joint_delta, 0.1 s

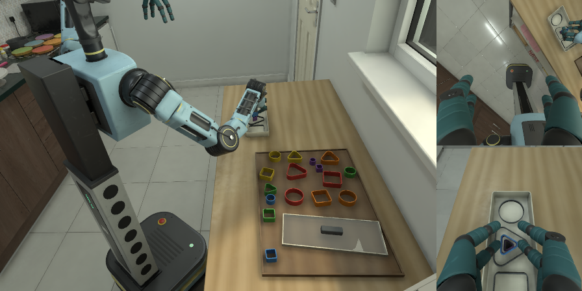R joints 29 28 -22 85 51 -66 66, 613 -186 64, 49 42 -77, 65 -76 0, 26, tips 19 -21 131, 19 21 131, -19 22 132, -19 -22 131. L joints 155 26 -129 80 -36 101 -52, 437 168 477, 0 0 -100, 0 -100 0, 112, tips 19 66 131, 19 -66 131, -19 -66 131, -19 66 131. Torso joints 685. Base. Camera -335 -932 775, 54 59 -60, 68 -73 -10

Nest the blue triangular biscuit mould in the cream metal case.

R499501501500500501499501t500500500i500500500m500496499r500503499 B500500500
